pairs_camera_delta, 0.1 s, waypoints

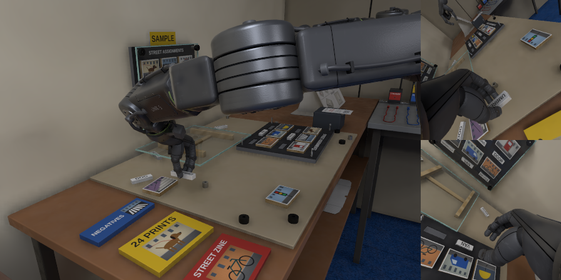R 233 -178 1104, 2 95 32, -73 -20 65, 24, tips 13 21 104, 20 57 105, 6 58 105, -8 34 55, -18 33 50. L -61 72 706, 2 95 32, -52 29 -80, 12, tips 13 -26 104, 20 -50 105, 5 -50 105, -8 -34 49, -18 -34 44. Base. Camera 394, -2 -95 -32

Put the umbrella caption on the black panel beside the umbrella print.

R: position x=-2 y=-2 z=+1 rotation rx=+0.2 ry=+0.2 rz=+0.2 grip=-1 thumb thumb_x=+0 thumb_y=+1 thumb_z=+0 index index_x=+0 index_y=-1 index_z=+0 ring ring_x=+0 ring_y=+0 ring_z=-1 little little_x=+0 little_y=+0 little_z=+0 | L: position x=+1 y=-2 z=+0 rotation rx=+0.0 ry=+0.5 rz=+0.3 grip=-12 thumb thumb_x=+1 thumb_y=-12 thumb_z=-4 index index_x=-1 index_y=+6 index_z=-2 middle middle_x=-1 middle_y=+6 middle_z=-3 ring ring_x=+0 ring_y=-1 ring_z=-1 little little_x=+0 little_y=-1 little_z=-1 | base forward=+0 left=+0 turn_left=+0.0
